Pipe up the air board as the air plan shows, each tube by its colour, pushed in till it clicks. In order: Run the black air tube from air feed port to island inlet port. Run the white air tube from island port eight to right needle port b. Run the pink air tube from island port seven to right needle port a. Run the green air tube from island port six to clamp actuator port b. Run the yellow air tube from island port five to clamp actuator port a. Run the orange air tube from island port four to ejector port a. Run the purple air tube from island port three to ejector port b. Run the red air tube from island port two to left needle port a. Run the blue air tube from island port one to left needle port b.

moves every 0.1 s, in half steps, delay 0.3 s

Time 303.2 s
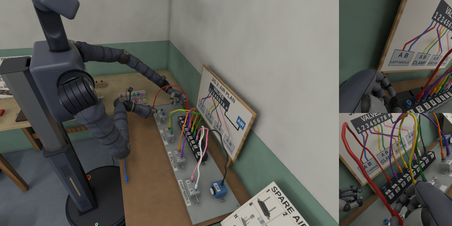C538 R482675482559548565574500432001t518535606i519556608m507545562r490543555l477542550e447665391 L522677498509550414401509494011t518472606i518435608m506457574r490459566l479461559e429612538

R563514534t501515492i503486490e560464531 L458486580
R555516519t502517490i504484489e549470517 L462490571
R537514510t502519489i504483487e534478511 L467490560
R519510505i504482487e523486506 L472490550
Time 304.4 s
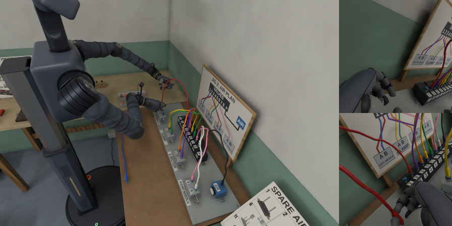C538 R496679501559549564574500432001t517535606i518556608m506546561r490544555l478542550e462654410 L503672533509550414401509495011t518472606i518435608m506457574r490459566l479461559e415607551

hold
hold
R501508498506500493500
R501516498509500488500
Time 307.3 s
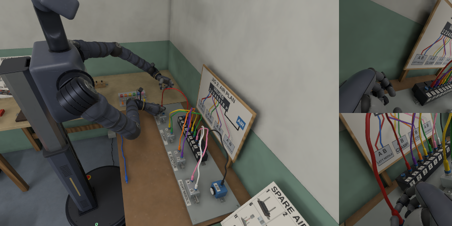C538 R496687501562546563573493432000t519536605i519556608m507545562r490543555l478542550e457655411 L503672533509550414401509495011t518472606i518435608m506457574r490459566l479461559e415607551

R496518499497500503500
hold
hold
R498506499500500500500
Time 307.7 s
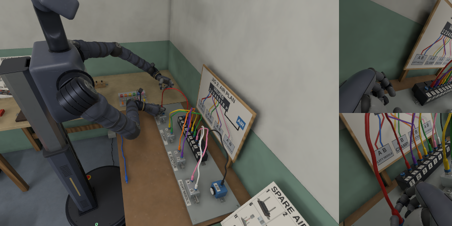C538 R496688501562546563573493433000t520536605i519557608m507545562r490543555l478542550e457656412 L503672532509550414401509495011t518472606i518435608m506457574r490459566l479461559e415607551

R498498499501500498500 L501500502
R498496499
hold
Rt501516490i504483489
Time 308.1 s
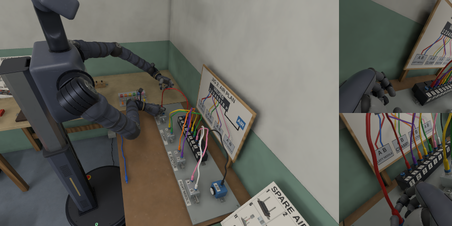C538 R496688501562546563574493433000t519536605i519557608m507545562r490543555l478542550e457656411 L503672532509550414401509495011t518472606i518435608m506457574r490459566l479461559e415607551

Rt501512493i503487492m500501499r500501500
Rt501513493i503486492m500501500
R499506498t501512493i503487492
R499512498t500508496i502491495
R499514498t500509495i502490494
Rt500508496i502491495
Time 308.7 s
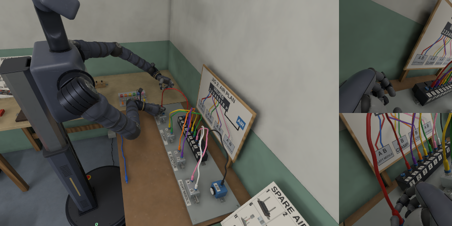C538 R496688501563546563573492433000t519536606i518557608m507546562r490544555l478542550e457656411 L503672533509550414401509495011t518472606i518435608m506457574r490459566l479461559e415607551

R500508500t500503499i501497499
R500504500t500499500i500501500
Rt499497500i499502500
Rt499496501i499503500
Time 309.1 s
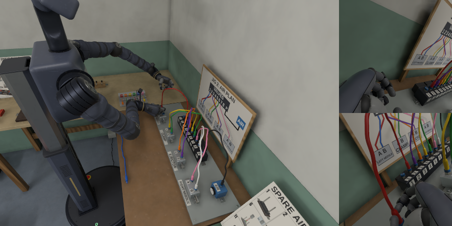C538 R496688501563545563574492433001t520536605i519557608m507546562r490544555l478542550e457656411 L503671533509550414401509495011t518472606i518435608m506457574r490459566l479461559e415607551

Rt499496500
Rt500498500i500502500
Rt499500500i500502500m500499505r500498504l500498503
R499496498t499498501i499504500m500499506r500497506l501497504 L496500499
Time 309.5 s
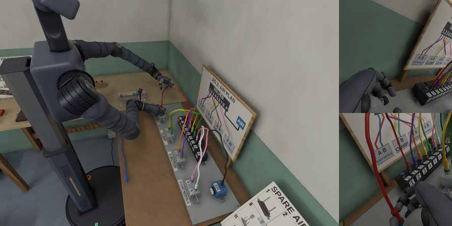C538 R496689501562546563574492433004t520534605i518559608m507546562r490544555l478542550e457656411 L503672533509550414401509495011t518472606i518435608m506457574r490459566l479461559e415607551

R486486484m500500506r500496505l500499504 L483500495502500501500
R468478466m500500506r500499505l500499503 L465500491504498501500
R452476448496498501500m499499505r500500504e486526444 L446502483510498501500e449462536
R444478433491494502500m499499504r500501503l501500502e462536427 L436504476518496503500
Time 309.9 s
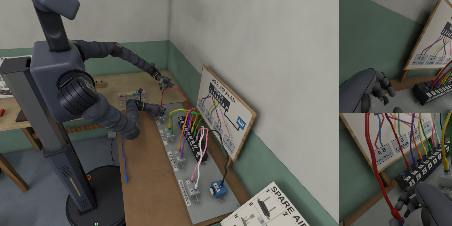C538 R496688501563546563573492433008t518531606i518563608m507545567r490542559l478540553e457656411 L503672533509550414401509495011t518472606i518435608m506457574r490459566l479461559e415607551

R446488423482490504500t499500500r500500502l501500502e451538414 L435506474526494505500
R454498419474488503500m500500501e469524415 L436510474529494506500
R464504418469486506500l500500502 L441512474529494506500
R473508422469484506500 L445514475529494506500
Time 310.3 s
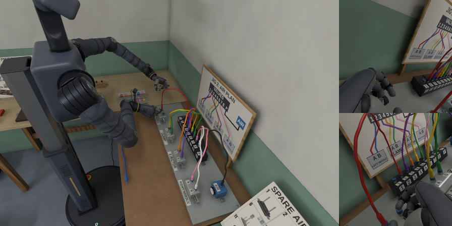C538 R487684491561549563575491435011t518529607i517565608m506544573r490540565l478539556e453661400 L493673530510556418401508493011t518472606i518435608m506457574r490459566l479461559e405599558

R475510423469484506500e492504423 L449514476529494506500
R475510423467484508500e485502424 L449514476529494506500
R476508421467486508500e497494429 L447514475529494506500
R476508421469486506500e494490430 L446516477529494506500
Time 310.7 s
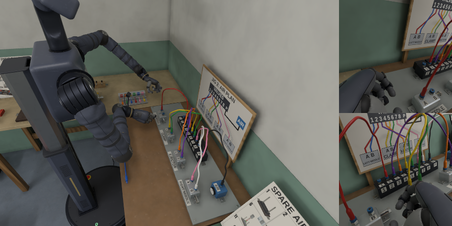C538 R478685473552564557582482446011t517529607i517565608m506544574r490540566l478539559e450664382 L480676525511573433401505489011t518472606i518435608m506457574r490459566l479461559e392592563

R478510421469484506500e484490427 L446518477529494506500
R480510422467484508500e490484431 L449516476529494506500
R478508421467486508500e495480434 L449518474529494506500e470520502
R477510423469486508500e485478434 L449518474528494505500e467536499
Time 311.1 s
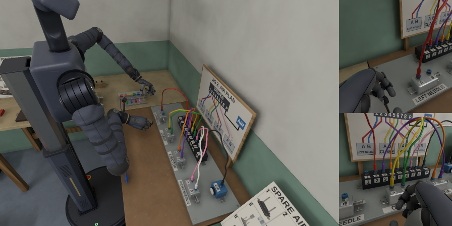C538 R473687457543577546588476459011t517529607i517565608m506544574r490540566l478539559e448664366 L470679521511585449401504486011t518472606i518435608m506457574r490459566l479461559e384588565

R477510423469484508500e487476434 L446520477528494505500e471540498
R477510423469484508500e500470438 L446518477529492506500e480540497
R480510422469484506500e509466442 L447518475529492506500e491542495
R480510422467484506500e510464447 L449518476529494506500
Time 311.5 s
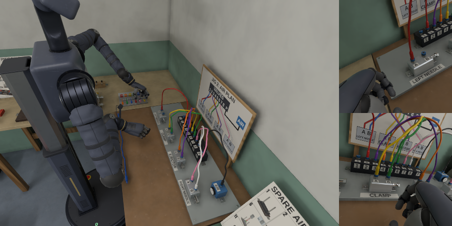C538 R468689440534589531593473476011t517529607i517565608m506544574r490540566l478539559e446660351 L459683516509595469402503482011t518472606i518435608m506457574r490459566l479461559e377592565

R480510422467486508500 L451518474529494506500
R480510422469486508500 L451518474529494506500
R478510421469484508500 L449518476529494506500
R478510421467484508500 L447518475530492504500e532562480
